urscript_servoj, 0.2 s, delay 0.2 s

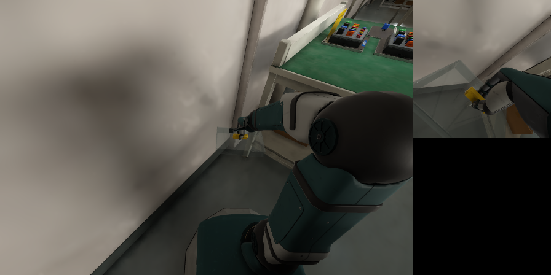R joints 1 5 132 7 0, 510 9 567, -1 0 -100, 100 -1 -1, 10, tips 16 33 125, 19 58 126, 5 58 125. Torso joints 190. Base. Head 0 50. Camera 17 173 1137, 64 0 -77, 0 -100 0
servoj([0.0129, 0.0868, 2.2986, 0.1153, 0.0009])
rq_move(229)
set_thumb([0.016, 0.033, 0.125])
set_index([0.019, 0.058, 0.126])
set_middle([0.005, 0.058, 0.125])
set_torso([0.190])
set_base([0.000, 0.000, 0.0000])
set_head([0.0006, 0.8739])

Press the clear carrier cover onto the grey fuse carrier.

servoj([0.0125, 0.0947, 2.3021, 0.1036, 0.0011])
rq_move(255)
set_thumb([0.018, 0.061, 0.113])
set_index([0.020, 0.038, 0.118])
set_middle([0.005, 0.052, 0.123])
set_torso([0.231])
set_base([0.000, 0.000, -0.0001])
set_head([-0.0011, 0.8731])
